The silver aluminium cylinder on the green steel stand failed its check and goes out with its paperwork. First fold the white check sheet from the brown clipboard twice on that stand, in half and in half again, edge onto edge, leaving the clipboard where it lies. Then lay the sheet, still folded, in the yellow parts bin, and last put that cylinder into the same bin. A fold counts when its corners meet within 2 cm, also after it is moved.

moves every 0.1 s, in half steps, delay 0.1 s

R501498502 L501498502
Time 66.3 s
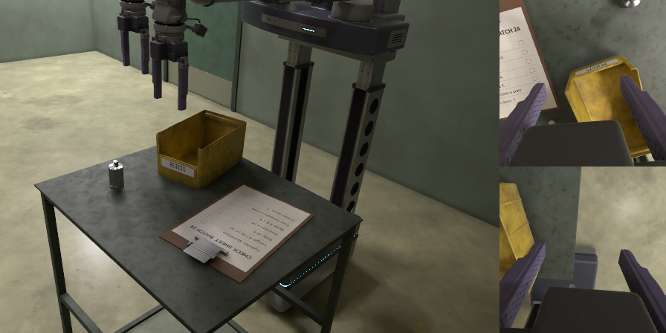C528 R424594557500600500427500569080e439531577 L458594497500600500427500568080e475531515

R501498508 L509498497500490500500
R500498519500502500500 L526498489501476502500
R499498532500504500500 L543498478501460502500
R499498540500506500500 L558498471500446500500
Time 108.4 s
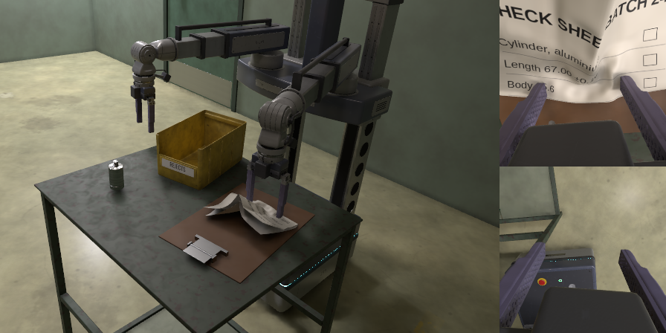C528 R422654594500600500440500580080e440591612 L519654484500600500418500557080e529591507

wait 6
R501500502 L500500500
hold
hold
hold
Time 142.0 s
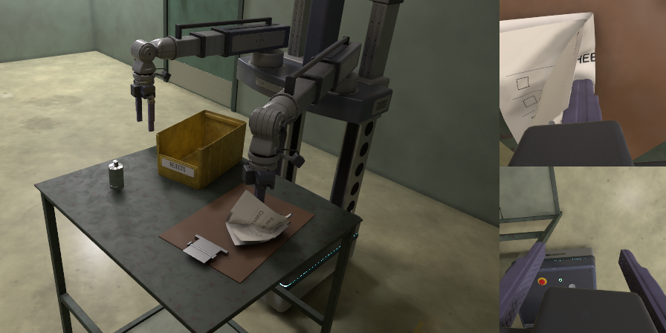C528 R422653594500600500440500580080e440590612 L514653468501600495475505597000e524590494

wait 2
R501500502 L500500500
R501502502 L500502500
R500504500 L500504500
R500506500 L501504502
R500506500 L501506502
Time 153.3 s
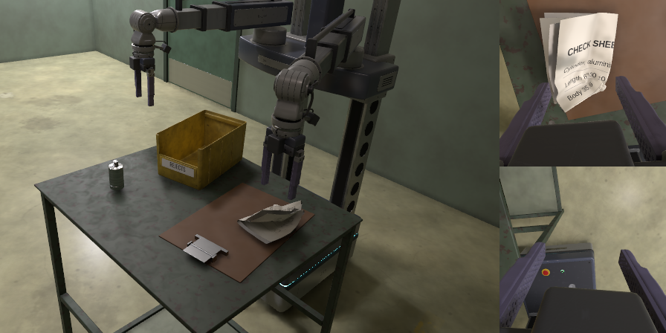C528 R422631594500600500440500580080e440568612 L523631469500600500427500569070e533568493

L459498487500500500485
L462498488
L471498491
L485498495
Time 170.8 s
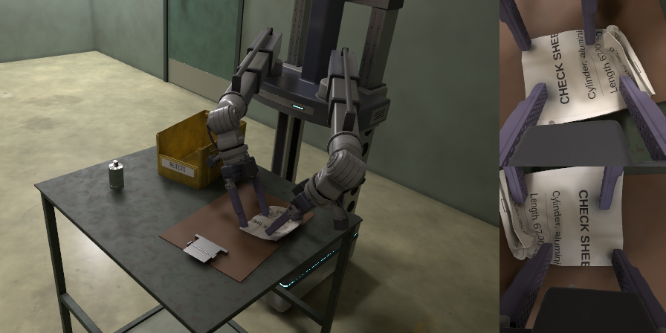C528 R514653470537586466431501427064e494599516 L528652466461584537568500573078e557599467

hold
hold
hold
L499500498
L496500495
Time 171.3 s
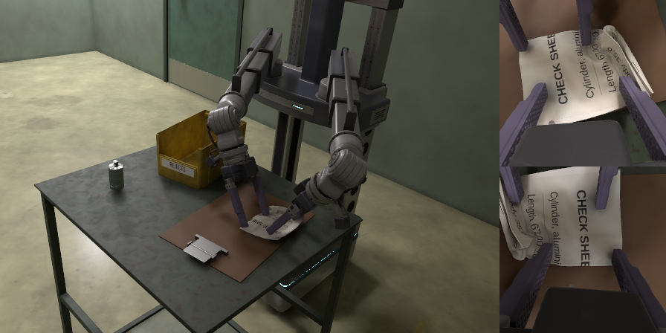C528 R514653470537586466431501427064e494599516 L529652466460584537568500573078e558599468

hold
L499498498
hold
hold
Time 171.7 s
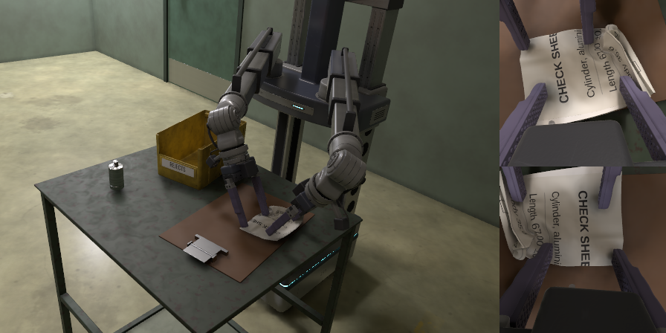C528 R514653470537586466431501427064e494599516 L528652466461584537568499573078e557599467

hold
R503500497 L508500499
R511500496 L516500497
R525500491 L527500493
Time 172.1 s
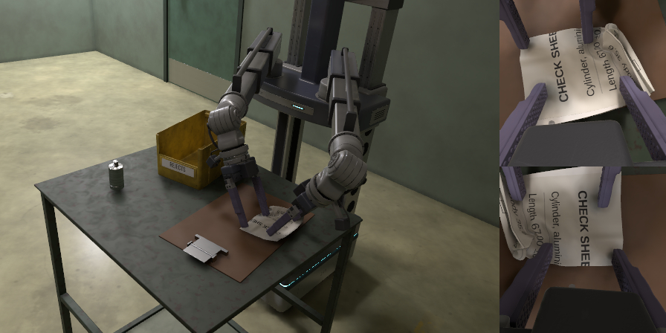C528 R514653470537586466431501427064e495599516 L529652465461584537568500573078e557599467

R533500491 L533500493
R537498489 L537500491499502498500
R537498489 L537502491
R538500489 L537502491497500499500
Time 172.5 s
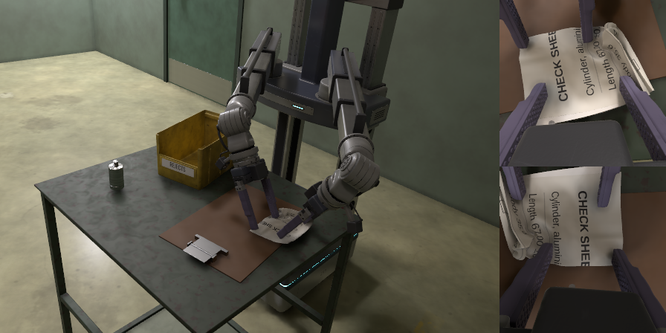C528 R521653468537586465431501427064e500599515 L536652463462585537569499573078e562599466

R537498489 L538500493
R537498489 L537500491
R537498489 L537500491499502498500
R537498491 L538500493
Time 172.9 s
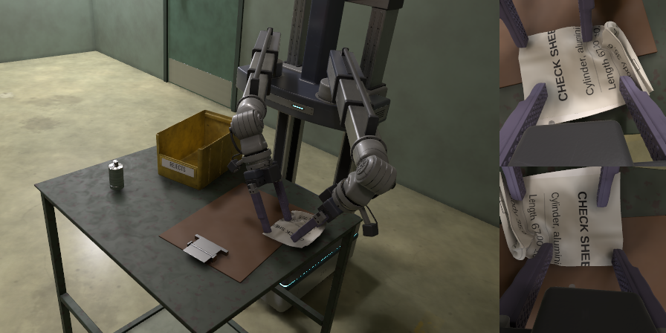C528 R528653466537586465431500427064e506599513 L543653461461585536568500573078e569599464

R537498491 L536500494499500498500
R537498491 L536500494499500498500
R539498491 L536500494
R539498491 L536500494497500499500
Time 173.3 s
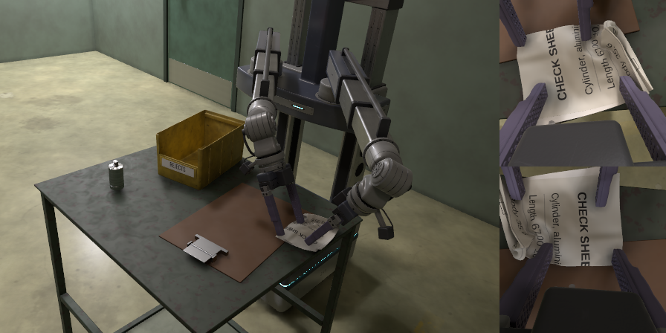C528 R536653464537586465431500428064e513599511 L551653460462585536568499573078e575599463

R537498491 L536500494
R539498491 L536500494499500498500
R539498491 L536500494
R537496491 L536498494
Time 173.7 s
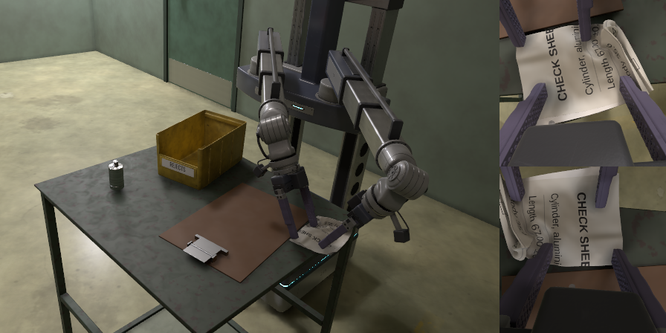C528 R544654462537586465431500427064e520599510 L559653458463586535568499573078e582599462

R536496494 L534498494497500499500
R530496496 L528498495
R520496497 L520498497
R511496500 L511496500
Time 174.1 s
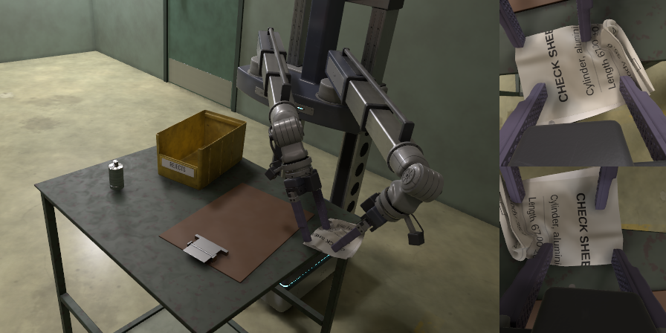C528 R550654461537586465431500428064e526599508 L566654457463586535568500573078e588599461

R504496501 L504496501
hold
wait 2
R502496499
R505496496
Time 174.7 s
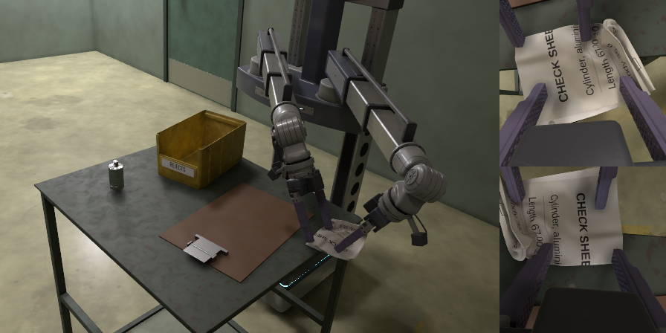C528 R551654461537586465431500428064e528599508 L567654457463586535568500573078e589599460

R507496495
R507496495
L499496503
hold
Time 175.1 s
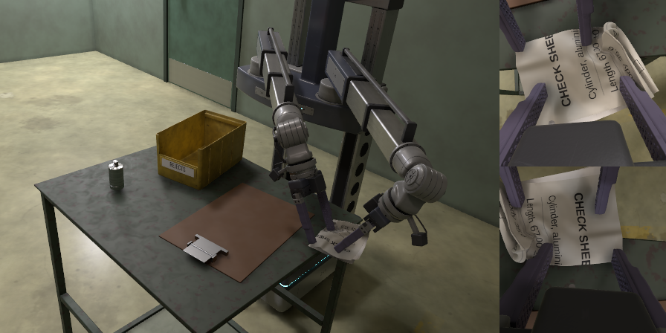C528 R553654460537586465431500428064e529599507 L567654457463586535568500573078e589599460

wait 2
R500496500
hold
R500498500 L499498503
R499502503 L499500503
R499502503 L500502500
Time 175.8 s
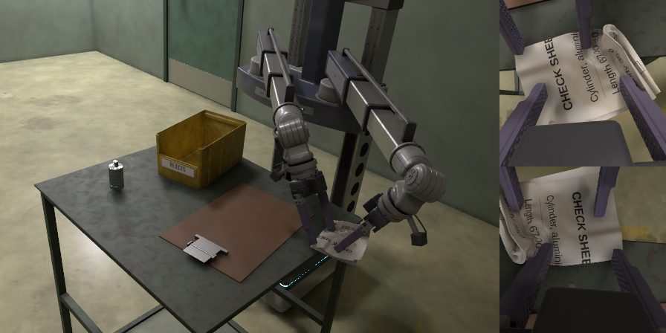C528 R553654459537586465431500428064e529599506 L567654457463586535568500573078e589599461

R499502503 L500502500
R500496500 L499496503
hold
hold
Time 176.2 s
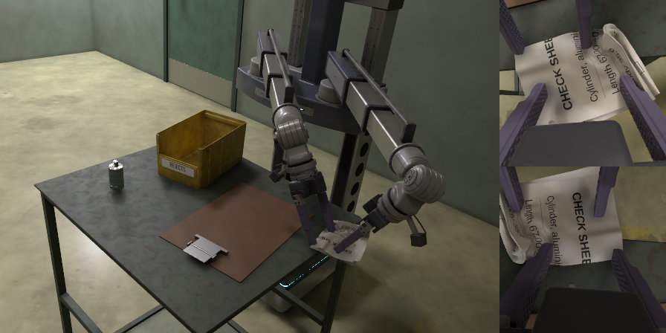C528 R553654459537586466431501428064e529600506 L567654457463586535568500573078e589600461

R499498503
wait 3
R499500503 L500498500
R499502503 L500500500
R498496501 L499496503
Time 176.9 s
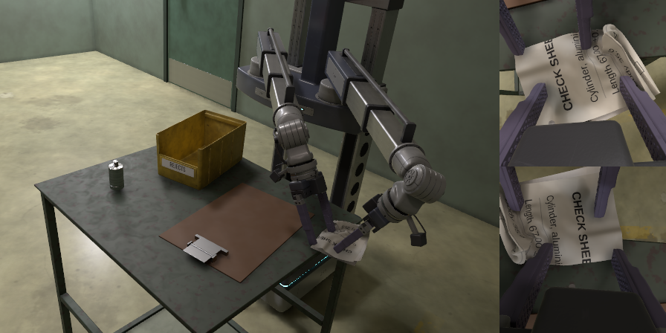C528 R553654459537586465431501428064e529600506 L567654457463586535568500573078e589600461

R500496500
hold
hold
hold
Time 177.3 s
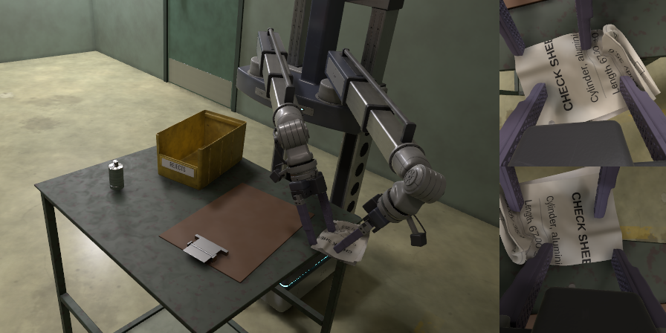C528 R553654459537586466431501428064e529600506 L567654457464586535568500573078e589600461

hold
R499498503 L500498500
R499500503
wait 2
R497500503 L499494503503500503500
R492500507 L495490504504500505500
R489500512 L493490509504500505500
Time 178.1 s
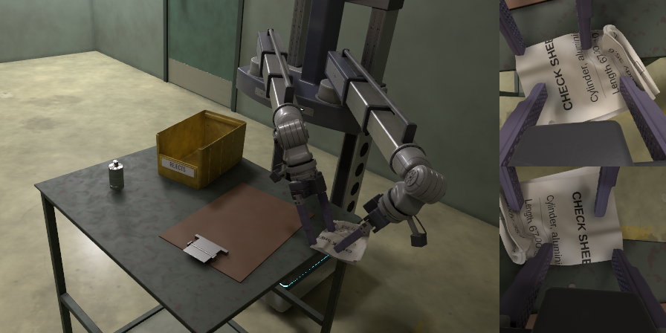C528 R553654460537586465431501428064e529600506 L567654457462585536568499573078e589600460

R486500515 L488494515
R485500518 L487496517
R485500518 L485496518
R485500518 L484496516
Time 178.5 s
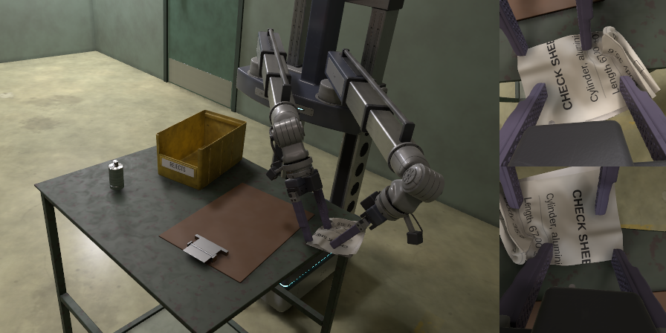C528 R551654463537586466431501428064e527600509 L564653460461584537568500573078e589600462

R484500516 L485496518500500500500
R484500516 L487498517
R486500515 L487498517
R488500515 L488498513
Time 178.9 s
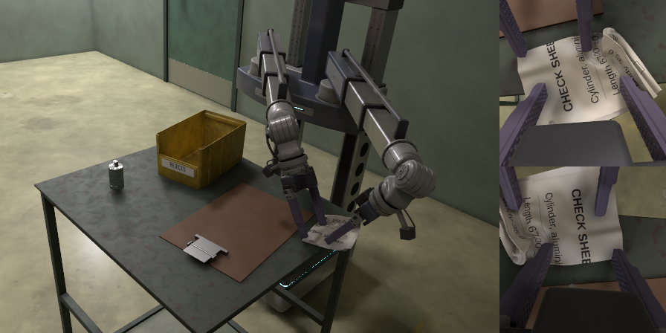C528 R548654466537586466431501428064e525600512 L562653463461584537568500573078e586600465

R489500512 L489496510
L494496506
hold
hold
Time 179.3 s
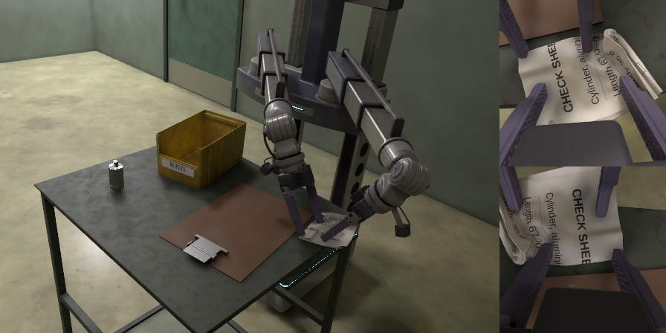C528 R547654467537586466431501428064e523600514 L560653465461584537568500573078e585600467

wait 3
L500498500
hold
hold
L500500500499500498500
L500502500497500497500
L500504500497500497500
L500502500497500497500
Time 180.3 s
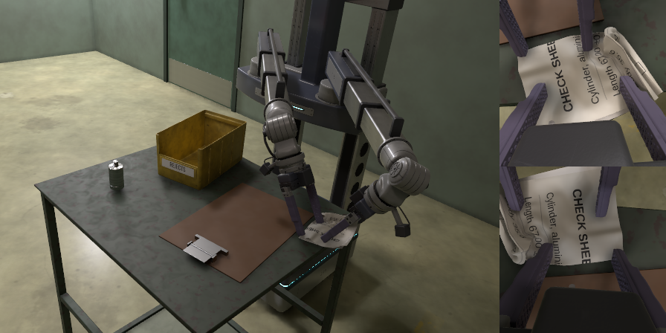C528 R547654467537586466431501428064e523600514 L560654465462585536568500573078e584600467

L500502500
R496498501 L500500500
R496492501495500498500
R496486501491500493500
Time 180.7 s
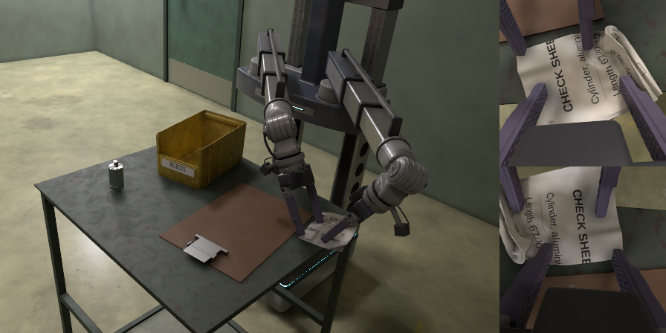C528 R547654467538586465431501428064e523600514 L560654465463586535568499573078e584600468

R498484501491500493500
R504486499493500492500
R509490497
R514496493
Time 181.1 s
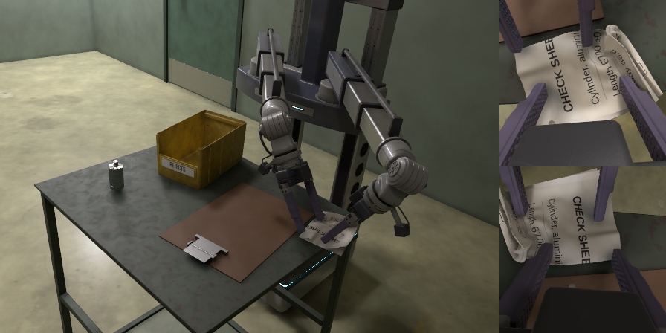C528 R547652467542582461431501428064e521600517 L560654465463586535568499573078e584600468

R513502493501500504500
R508506497504500505500
R503508501506500506500
R500508500506500506500
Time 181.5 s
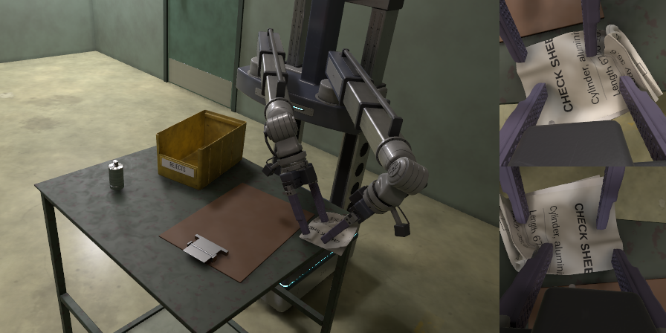C528 R550653466540583462431501428064e524600515 L560654465463586535568499573078e584600468

R500506500504500505500
R498504501503500503500
hold
R498502501501500502500
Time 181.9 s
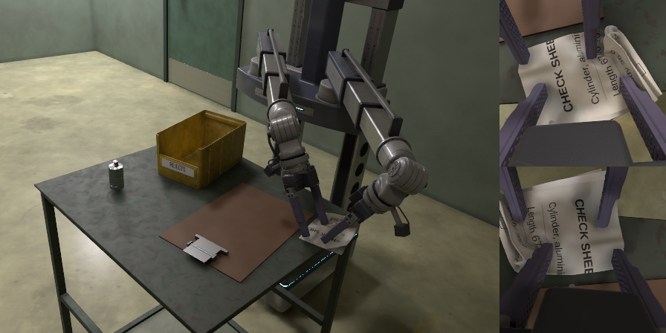C528 R550654466538586465431501428064e526600513 L560654465463586535568499573078e584600468

R498500501501500502500
hold
R498500501
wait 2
L500494500501500502500
R500500500 L501492497504500505500
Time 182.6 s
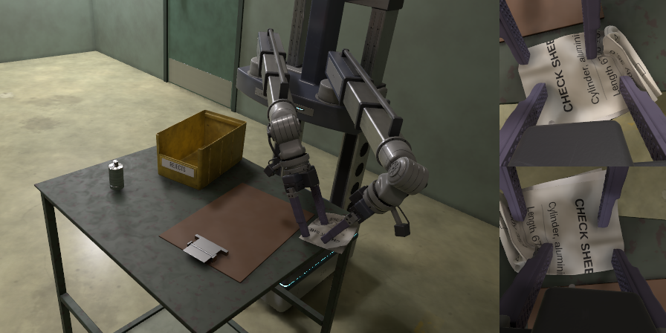C528 R550654466537586465431501428064e526600513 L560654465463586535568499573078e584600468

R503500497 L508492493
R506500494 L512496487
R509500490 L514498485
R509500490 L515498482
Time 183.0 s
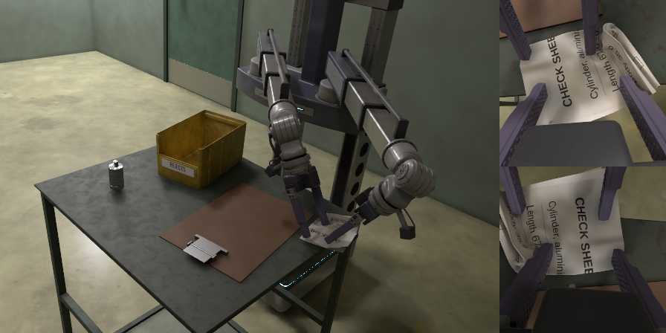C528 R550654465537586465431500428064e526600512 L562653463461584537568500573078e586600465

R509500490 L516500484
R511500490 L516500484
R511500490 L516502484497500499500
R511500490 L517504481497500497500
